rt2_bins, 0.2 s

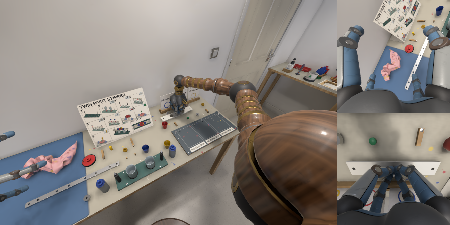R 776 -489 42, 1 0 -100, 71 70 1, 2, tips 0 -10 179, 10 0 179, 0 12 179, -12 0 179. L 577 347 309, 66 -53 -54, -56 -82 12, 195, tips 0 110 179, 110 0 179, 0 -110 179, -110 0 179. Base. Camera 109 -40 775, 64 -35 -68, -48 -88 0

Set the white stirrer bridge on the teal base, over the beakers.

0 122 135 157 128 128 128 255 128 128 128 128 128 128 129 127 127 129 128 127 128 128 128 128 128 128 0 128 128 128 128 128 128 128 128 128 128 128 128 128 128 128
